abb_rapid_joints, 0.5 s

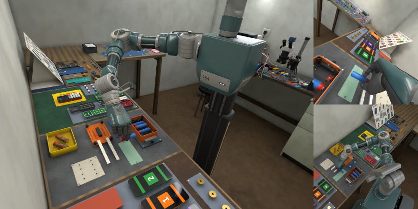R joints 81 66 -102 110 -66 41 128, 446 -142 79, 0 10 -100, 20 98 9, 5, tips 15 33 125, 16 61 126, 7 45 63, -10 43 56, -22 42 51. Torso joints 744. Base. Camera 792 326 591, -64 -57 -52, -70 71 8
MoveAbsJ [80.5,66.0,-101.6,110.1,-66.1,40.8,127.7], vmax, fine, tool0;
g_MoveTo 5.4;
Set_thumb [15.1,32.7,124.5];
Set_index [15.9,61.1,125.5];
Set_middle [6.7,45.2,62.8];
Set_ring [-10.0,42.8,55.9];
Set_little [-22.0,42.2,50.6];
Set_torso [744.4];
Set_base [0.0,0.0,0.0];

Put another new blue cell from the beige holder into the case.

MoveAbsJ [74.8,81.4,-103.5,128.0,-71.4,32.4,125.1], vmax, fine, tool0;
g_MoveTo 0.0;
Set_thumb [15.9,43.8,121.4];
Set_index [17.4,50.6,122.2];
Set_middle [6.7,44.7,62.7];
Set_ring [-10.1,43.1,55.8];
Set_little [-21.6,42.2,50.4];
Set_base [0.0,0.1,0.0];
